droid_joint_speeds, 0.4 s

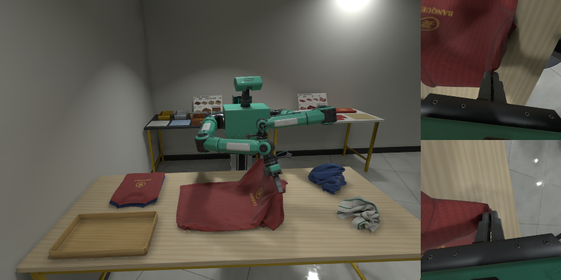R joints 88 11 -81 70 -111 70 -29, 775 45 196, 45 24 -86, 89 -6 45, 3. L joints 107 26 -97 128 98 -83 11, 402 48 197, 9 1 -100, -100 -1 -9, 2. Torso joints 589. Base. Camera 1680 -289 797, -94 1 -35, 3 100 -3

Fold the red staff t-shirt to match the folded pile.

[-0.12, -0.24, -0.07, -0.25, -0.08, -0.13, 0.03, 0.99, -0.18, 0.28, -0.20, 0.18, -0.32, 0.08, -0.08, 1.00, 0.000, 0.000, 0.000, 0.000]
